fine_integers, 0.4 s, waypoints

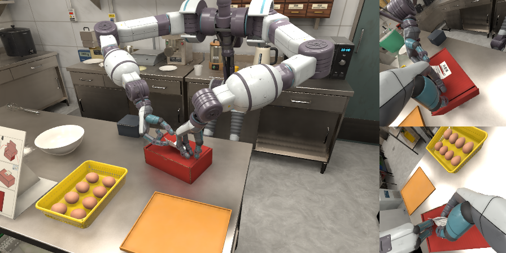R 714 -31 941, -3 93 -36, 60 -27 -75, 15, tips 22 33 153, 23 81 155, 9 55 93. L 729 90 904, 3 16 -99, 20 96 17, 12, tips 22 -41 153, 29 -74 154, 6 -74 155. Base. Camera 1443 409 1464, -79 -37 -49, -41 91 -2
71415,-3065,94101,-18500,-6435,-3973,1473,2175,3286,15342,2319,8125,15515,863,5474,9326,72894,9014,90365,3240,30983,2601,1236,2151,-4140,15345,2937,-7390,15405,630,-7442,15484,0,0,0

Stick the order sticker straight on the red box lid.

71516,-3065,94023,-18501,-6471,-4077,1170,2175,3564,15292,2304,8112,15459,863,5374,9326,72925,9074,90153,3229,30966,2643,1329,2158,-4149,15343,2984,-7650,15488,630,-7490,15485,-5,-5,-1
